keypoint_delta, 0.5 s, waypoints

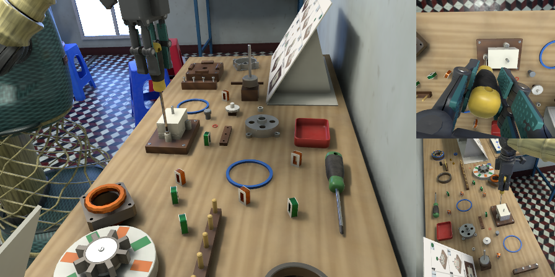R -129 215 688, 2 100 -2, 48 1 88, 31. Camera 423, -4 51 86, 100 8 0

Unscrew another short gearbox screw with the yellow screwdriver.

R501500493547501517449500495
